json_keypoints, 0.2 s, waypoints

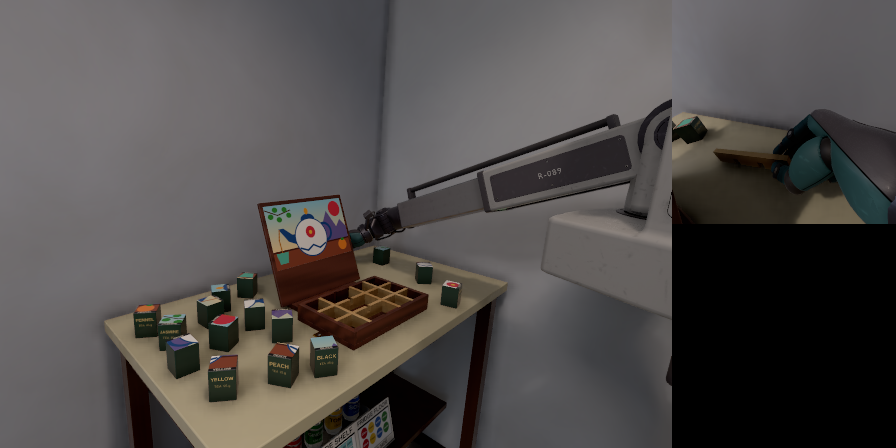R 744 331 26, -40 65 -65, 85 52 0, 5, tips 16 36 121, 24 56 121, 7 56 123, -8 28 65, -17 31 57. Base. Camera -277 740 390, 90 -38 -22, -38 -92 4
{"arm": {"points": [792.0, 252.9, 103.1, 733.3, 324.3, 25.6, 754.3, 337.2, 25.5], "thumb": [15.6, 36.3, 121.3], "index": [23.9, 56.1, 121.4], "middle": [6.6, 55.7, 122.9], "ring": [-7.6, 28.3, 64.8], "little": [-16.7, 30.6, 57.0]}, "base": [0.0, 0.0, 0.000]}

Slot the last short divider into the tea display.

{"arm": {"points": [805.2, 230.1, 113.3, 750.0, 299.6, 31.9, 767.0, 310.0, 31.8], "thumb": [16.3, 46.5, 117.0], "index": [22.7, 50.6, 119.6], "middle": [6.3, 50.2, 119.9], "ring": [-7.7, 28.4, 63.3], "little": [-16.2, 30.8, 57.7]}, "base": [-0.1, -0.1, 0.000]}
